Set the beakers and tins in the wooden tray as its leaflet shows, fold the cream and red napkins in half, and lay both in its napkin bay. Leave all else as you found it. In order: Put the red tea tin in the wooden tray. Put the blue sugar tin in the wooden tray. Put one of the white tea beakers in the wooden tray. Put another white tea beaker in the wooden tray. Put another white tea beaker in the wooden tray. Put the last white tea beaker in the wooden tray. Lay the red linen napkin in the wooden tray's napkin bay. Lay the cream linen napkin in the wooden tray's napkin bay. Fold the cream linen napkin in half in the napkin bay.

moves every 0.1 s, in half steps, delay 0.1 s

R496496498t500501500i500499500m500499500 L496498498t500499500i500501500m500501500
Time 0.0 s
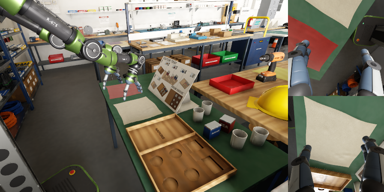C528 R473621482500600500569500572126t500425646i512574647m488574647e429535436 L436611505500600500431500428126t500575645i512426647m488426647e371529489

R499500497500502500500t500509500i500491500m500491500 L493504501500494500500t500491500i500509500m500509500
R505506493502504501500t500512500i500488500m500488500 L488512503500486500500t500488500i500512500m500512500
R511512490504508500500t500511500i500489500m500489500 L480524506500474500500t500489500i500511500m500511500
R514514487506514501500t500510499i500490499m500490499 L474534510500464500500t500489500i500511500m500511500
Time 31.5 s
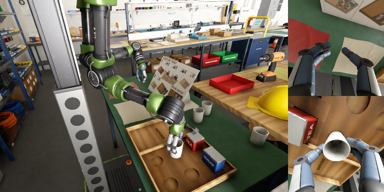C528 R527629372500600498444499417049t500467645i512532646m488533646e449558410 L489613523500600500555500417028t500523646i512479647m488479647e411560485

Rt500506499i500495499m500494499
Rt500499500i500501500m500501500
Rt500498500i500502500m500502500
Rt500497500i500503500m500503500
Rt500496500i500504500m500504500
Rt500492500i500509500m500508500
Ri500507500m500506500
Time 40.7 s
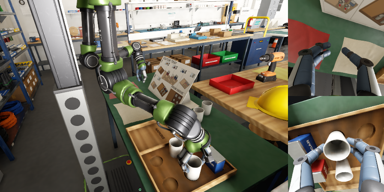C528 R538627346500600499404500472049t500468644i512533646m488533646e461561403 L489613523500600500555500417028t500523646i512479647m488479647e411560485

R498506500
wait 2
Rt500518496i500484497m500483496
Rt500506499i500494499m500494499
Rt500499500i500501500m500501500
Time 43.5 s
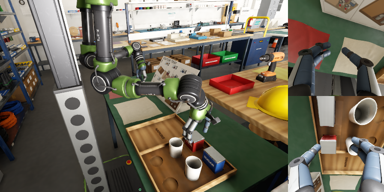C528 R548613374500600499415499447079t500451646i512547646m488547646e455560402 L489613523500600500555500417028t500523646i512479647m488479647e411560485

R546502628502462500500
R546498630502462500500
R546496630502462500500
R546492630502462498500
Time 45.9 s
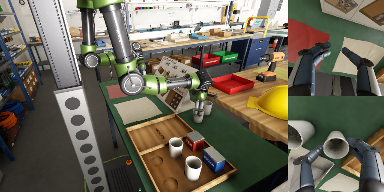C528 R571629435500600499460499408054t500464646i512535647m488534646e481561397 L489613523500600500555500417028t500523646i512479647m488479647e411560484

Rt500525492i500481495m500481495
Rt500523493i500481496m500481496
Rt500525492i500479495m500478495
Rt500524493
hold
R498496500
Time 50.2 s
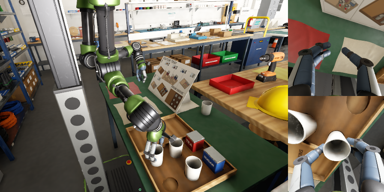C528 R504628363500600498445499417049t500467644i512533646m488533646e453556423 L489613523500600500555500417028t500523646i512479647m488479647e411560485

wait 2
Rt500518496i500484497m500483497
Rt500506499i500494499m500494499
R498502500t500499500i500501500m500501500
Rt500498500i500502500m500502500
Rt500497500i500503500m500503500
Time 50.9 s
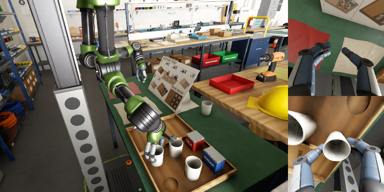C528 R504629363500600498445499417052t500465644i512535646m488534646e453556423 L489613523500600500555500417028t500523646i512479647m488479647e411560485

R498502500t500497500i500504500m500504500
Rt500492500i500508500m500508500
Rt500493501
Ri500504501
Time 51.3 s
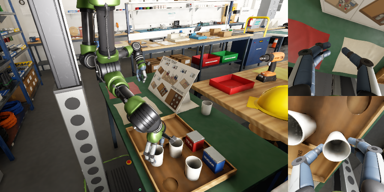C528 R504629363500600498445499417060t500462644i512539646m488538646e453556423 L489613523500600500555500417028t500523646i512479647m488479647e411560485

hold
Rt500499500
Rm500500501
R498494500
R498472500
R500448500t500496500i500504500m500504500
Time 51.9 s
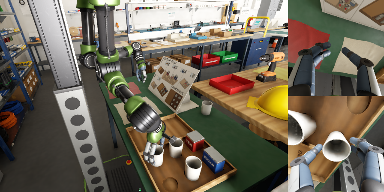C528 R504629363500600498445499417070t500456645i512543647m488543647e453556423 L489613523500600500555500417028t500523646i512479647m488479647e411560485

R504428502t500495500i500505500
R512424508502500502500m500504500
R536436524504500502500t500498500
R564456540
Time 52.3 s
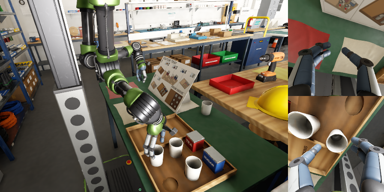C528 R505619364500600498445499417077t500452645i512547647m488546647e452556424 L489613523500600500555500417028t500523646i512479647m488479647e411560485

R590476558506502502500
R606488570506502504500
R612498580506504504500
R612502588506504502500
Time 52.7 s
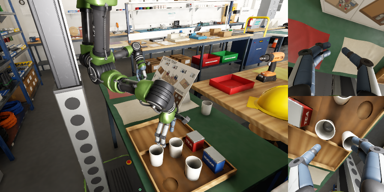C528 R521613374497600501444499417079t500452645i512547647m488547647e446557412 L489613523500600500555500417028t500523646i512479647m488479647e411560485

R608506592506504500500
R604506596504504498500
R598504602502506498500
R594502608502508496500
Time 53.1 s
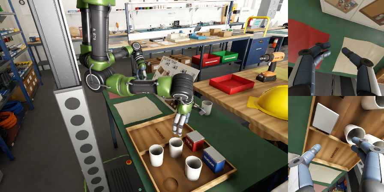C528 R537613387496600503442500418079t500452645i512547647m488547647e449559402 L489613523500600500555500417028t500523646i512479647m488479647e411560485

R588500612500508496500
R584498614500508496500
R582496616498508496500
R582494616498508496500
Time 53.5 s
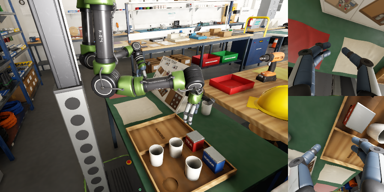C528 R553614406496600502439500421079t500452645i512547647m488547647e458561395 L489613523500600500555500417028t500523646i512479647m488479647e411560485

R582492616498508496500
R584492614498508496500
R584492612498508496500
R586494610
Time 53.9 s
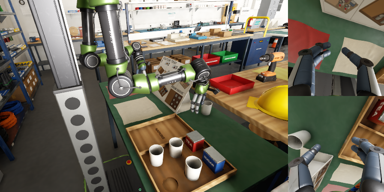C528 R567613426498600501435499424079t500452645i512547647m488547647e472562395 L489613523500600500555500417028t500523646i512479647m488479647e411560485

R584500608500506498500
R582506602500506498500
R566516582500506498500
R546520558
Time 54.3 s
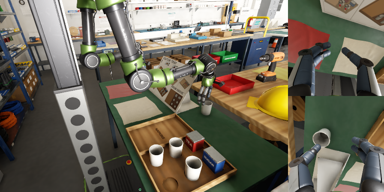C528 R582613445499600499432499426079t500452645i512547647m488547647e490559402 L489613523500600500555500417028t500523646i512479647m488479647e411560484

R522518530
R508508512
hold
hold
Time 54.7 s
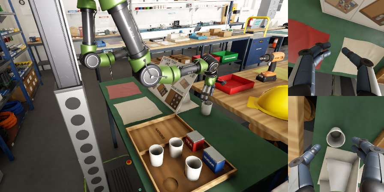C528 R589616453499600499431499427079t500452645i512547647m488547647e497557406 L489613523500600500555500417028t500523646i512479647m488479647e411560484

hold
R500518496500500498500
R502540496t500505500i500496500m500496500
R502556494t500512500i500489500m500489500
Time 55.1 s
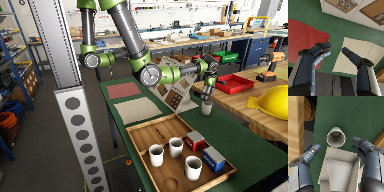C528 R589617453500600500431499427079t500452645i512547647m488547647e497557406 L489613523500600500555500417028t500523646i512479647m488479647e411560484

R502558496502502498500t500512500i500489500m500489500
R500552496t500512500i500488500m500488500
R498544498t500501500i500499500m500499500
R498528498t500507499i500495499m500495499
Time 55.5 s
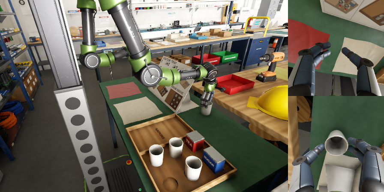C528 R589627452500600500431500428056t500463645i512537647m488536647e498556407 L489613523500600500555500417028t500523646i512479647m488479647e411560484

Rt500516496i500489497m500488497
R498504500t500526493i500481496m500481496
Rt500524493i500481496m500481496
Rt500526492i500479495m500478495
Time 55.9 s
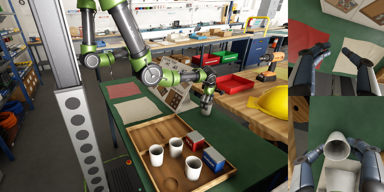C528 R589630452501600500431501428050t500467645i512534646m488534646e499556407 L489613523500600500555500417028t500523646i512479647m488479647e411560484

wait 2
R498478498
R494454494
R486436476500504500500
R472434454500508502500
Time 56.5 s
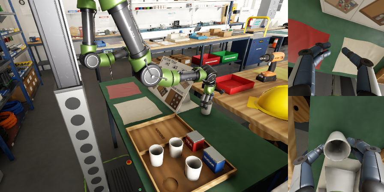C528 R589627452501600500431501428049t500468644i512534646m488534646e498557406 L489613523500600500555500417028t500523646i512479647m488479647e411560484

R454440426500514502500
R442444406500518502500
R432454392500520502500
R428460386500522504500
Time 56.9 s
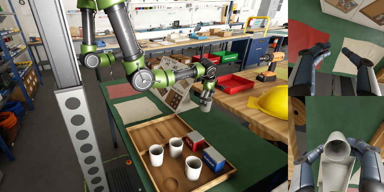C528 R581616439500600501425500434049t500468644i512534646m488534646e484561399 L489613523500600500555500417028t500523646i512479647m488479647e411560484

R428466384498522504500
R428468386498522504500
R426470386500522504500
R424470386500522504500
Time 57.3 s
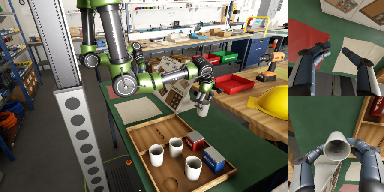C528 R569610419498600501417499444049t500468644i512534646m488534646e469562394 L489613523500600500555500417028t500523646i512479647m488479647e411560484

R422472386500522506500
R422472386500522506500
R420474388500522504500
R420474388500522504500
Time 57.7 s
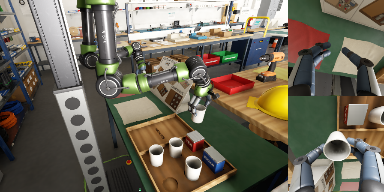C528 R558606402496600502411497454049t500468644i512534646m488534646e459561395 L489613523500600500555500417028t500523646i512479647m488479647e411560484

R420478388500524502500
R420480386498524502500
R420486386498524502500
R420490384498526500500
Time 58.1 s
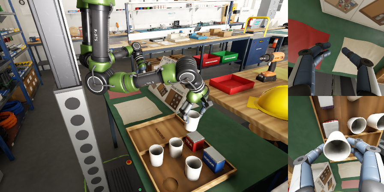C528 R544602383495600503406496467049t500468644i512534646m488534646e449559401 L489613523500600500555500417028t500523646i512479647m488479647e411560485

R420498384498528498500
R422504382496528498500
R424514382494528498500
R426524384494528498500
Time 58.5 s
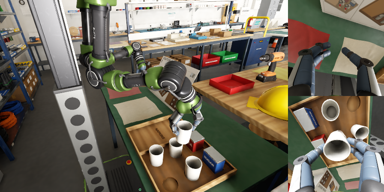C528 R531601363497600504402497482049t500468644i512534646m488534646e449558411 L489613523500600500555500417028t500523646i512479647m488479647e411560485

R432544390494528496500
R438562400494526496500
R452582420494522496500
R466592442496516498500
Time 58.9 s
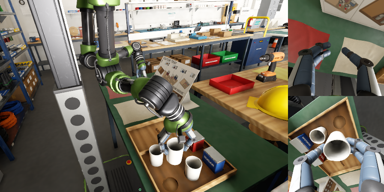C528 R519607345499600501400499499049t500468644i512534646m488534646e456558416 L489613523500600500555500417028t500523646i512479647m488479647e411560485

R480588466
R490574482498504500500
R496546494
hold
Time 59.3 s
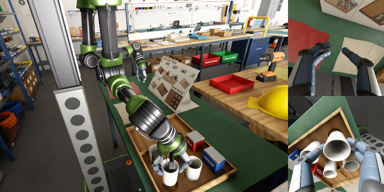C528 R515622337500600500400500506049t500468644i512534646m488534646e459559415 L489613523500600500555500417028t500523646i512479647m488479647e411560485

hold
hold
R502502500
R506506500498500502500
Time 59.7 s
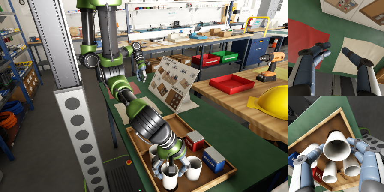C528 R515624337500600500400500506049t500468644i512534646m488534646e459559415 L489613523500600500555500417028t500523646i512479647m488479647e411560485

R506510500
R504514500
R500516500
R498516500
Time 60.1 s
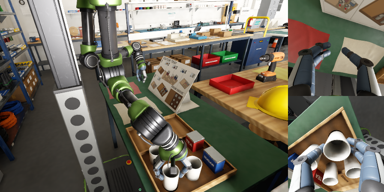C528 R516627337499600499400499506049t500468644i512534646m488534646e459559414 L489613523500600500555500417028t500523646i512479647m488479647e411560485

R498512498
R498510498
hold
hold
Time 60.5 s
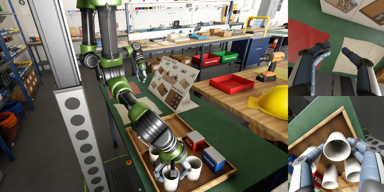C528 R516629337500600499400500506049t500468644i512534646m488534646e459559414 L489613523500600500555500417028t500523646i512479647m488479647e411560485

hold
Rt500513497i500489498m500489498 Lt500508500i500491500m500491500
Rt500501500i500499500m500499500 Lt500511500i500488500m500488500
Rt500499500i500501500m500501500 Li500490500m500490500
Rt500498500i500503500m500502500
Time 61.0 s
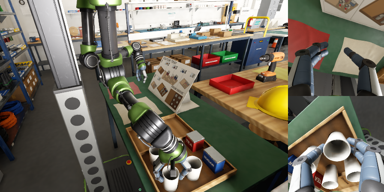C528 R516629337500600499400500506052t500466644i512535646m488535646e459559414 L489613523500600500555500417044t500531646i512470647m488470647e411560485

Rt500497500i500503500m500503500
Rt500491500i500508500m500508500
R500500500t500491500i500506500
Rt500493501m500504500
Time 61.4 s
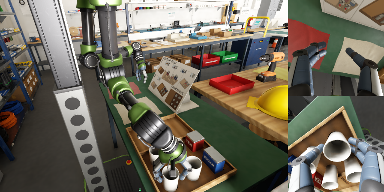C528 R516629337499600499400500506066t500459644i512542646m488542646e459559414 L489613523500600500555500417050t500534646i512467647m488467647e411560485

Rt500497501
hold
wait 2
R498486500 L500498500
R498460500 L504496498
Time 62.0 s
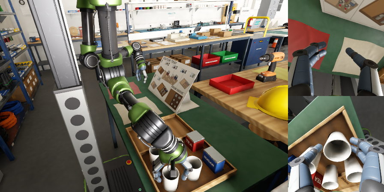C528 R516629337500600499400500506070t500456645i512543646m488543646e459559414 L489613523500600500555500417050t500534646i512467647m488467647e411560485

R500436504 L508496496
R502422508502498500500 L510496496
R506428524502490500500 L512496496
R514444546504480502500 L514494496
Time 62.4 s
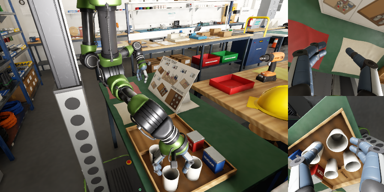C528 R516618337500600499400500505070t500456645i512543646m488543646e459559415 L490612523500600500555500417050t500534646i512467647m488467647e412560485

R524468572506470502500t500508500i500495500m500495500 L514492496
R532486590508462504500t500510500 L516492494
R538498600508456504500t500505500i500495500m500495500 L516492494
R540504604508454506500t500505500i500495500m500495500 L518492492
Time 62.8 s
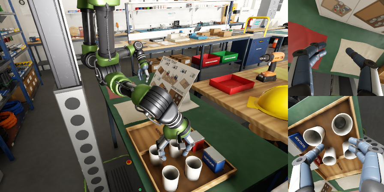C528 R520613350498600502401498487059t500463646i512539646m488539646e454558416 L493611522500600500555500417050t500534646i512467647m488467647e413560487

R542504602508454506500i500495500m500495500 L518492494
R542504600510454508500t500501500i500500501m500500501 L518492492
R542502600510454508500t500507499i500495500m500495500 L518492494
R542502600508454508500t500501500i500498500m500498500 L518492492
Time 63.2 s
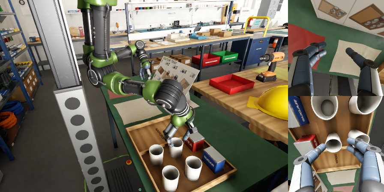C528 R528614368492600504408494460053t500465646i512536647m488536647e448558412 L497610521500600500555500417050t500534646i512467647m488467647e414561489

R538502604506454508500t500506499i500495499m500495499 L518492494
R534502608506454506500t500497500i500499500m500499500 L518492492
R524506616504454506500 L518492494
R514510624504454502500 L518492494
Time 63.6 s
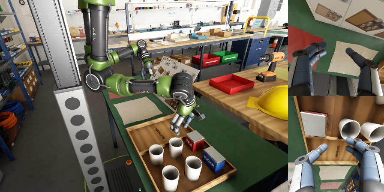C528 R534614386486599504423492437047t500468645i512532646m488532646e448559404 L500609520500600500555500417050t500534646i512467647m488467647e416561490

R502514632502454500500m500501500 L518492494
R490516636502456498500 L518492494
R480518636500458496500 L518492494
R470518634500458494500 L518490492
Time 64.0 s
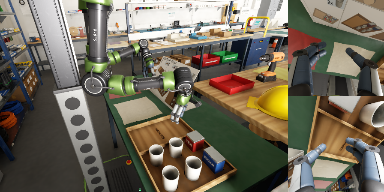C528 R534616408484599500443491418050t500466645i512533646m488533646e447559396 L503607519500600500555500417050t500534646i512467647m488467647e418561492

R462518632502460492500 L516490492
R456518630504460490500 L516490492
R450518630504462488500 L518492494
R446516628506462488500 L518492492
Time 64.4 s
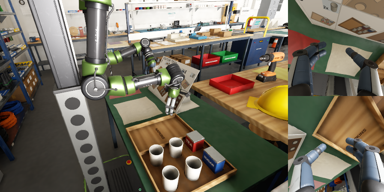C528 R528620431489599496464493407050t500466645i512533646m488533646e447559387 L507606518500600500555500417050t500534646i512467647m488467647e420562493

R444516628506462488500 L518492492
R444516626506464488500 L518492492
R450514614506468490500 L516492494
R460510594506474492500 L512494496
